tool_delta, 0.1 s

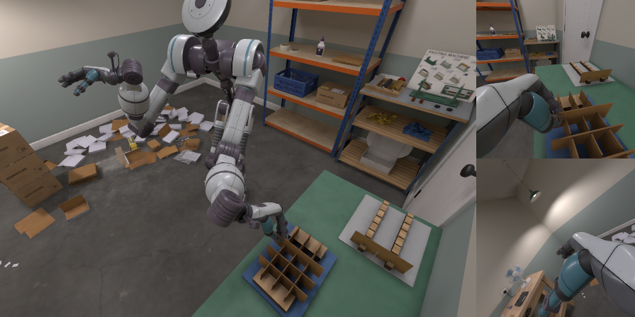R -703 351 853, -65 22 -73, -75 -7 65, 119, tips 21 -14 152, 30 130 154, 6 130 155. L 127 693 368, 40 86 -31, -64 2 -77, 0, tips 22 -47 152, 31 -65 154, 6 -67 154. Base. Camera 793, -2 67 74, 100 3 0

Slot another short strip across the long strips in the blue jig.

R500500500 L496500510t502484494i499512495m501505497 B500500500
